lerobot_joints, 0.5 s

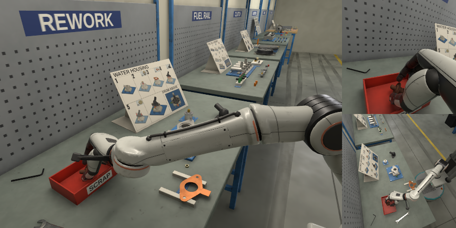R joints -25 33 76 -83 49 108, 867 225 933, 55 14 -82, 65 -68 32, 21, tips 21 37 177, 22 97 178, 9 62 98, -14 58 87, -31 57 78. Torso joints 327. Base. Camera 349 588 1396, 44 -79 -43, -88 -48 0
{"j1.pos": -25.0, "j2.pos": 32.6, "j3.pos": 76.5, "j4.pos": -82.5, "j5.pos": 48.6, "j6.pos": 107.6, "grip.pos": 16, "thumb_x.pos": 21.4, "thumb_y.pos": 36.7, "thumb_z.pos": 176.7, "index_x.pos": 21.7, "index_y.pos": 96.8, "index_z.pos": 178.1, "middle_x.pos": 9.2, "middle_y.pos": 61.6, "middle_z.pos": 98.2, "ring_x.pos": -14.1, "ring_y.pos": 57.8, "ring_z.pos": 87.3, "little_x.pos": -30.8, "little_y.pos": 56.8, "little_z.pos": 78.3, "t1.pos": 327.0, "forward.pos": 0.0, "left.pos": 0.0, "turn_left.pos": 0.0}

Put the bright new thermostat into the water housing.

{"j1.pos": -25.0, "j2.pos": 31.5, "j3.pos": 75.0, "j4.pos": -80.2, "j5.pos": 49.7, "j6.pos": 103.7, "grip.pos": 16, "thumb_x.pos": 21.6, "thumb_y.pos": 36.7, "thumb_z.pos": 176.7, "index_x.pos": 21.5, "index_y.pos": 97.3, "index_z.pos": 178.1, "middle_x.pos": 8.3, "middle_y.pos": 61.9, "middle_z.pos": 104.6, "ring_x.pos": -14.0, "ring_y.pos": 57.6, "ring_z.pos": 93.0, "little_x.pos": -30.1, "little_y.pos": 55.6, "little_z.pos": 83.6, "t1.pos": 327.1, "forward.pos": 0.1, "left.pos": -0.1, "turn_left.pos": 0.0}
